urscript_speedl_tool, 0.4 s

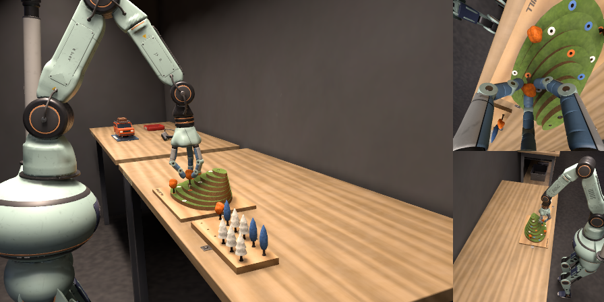R -131 305 1243, 3 100 -1, 91 -2 41, 22, tips 0 -18 146, 16 9 146, -17 10 146. Base. Camera 397, -1 19 98, 100 4 0

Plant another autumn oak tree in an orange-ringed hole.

speedl(in_tool([-0.002, -0.002, 0.018, 0.00, 0.00, 0.00]), a=5)
rq_move(242)
set_thumb([0.000, 0.000, 0.000])
set_index([0.000, 0.000, 0.000])
set_middle([0.000, 0.000, 0.000])
set_base([0.000, 0.000, 0.000])
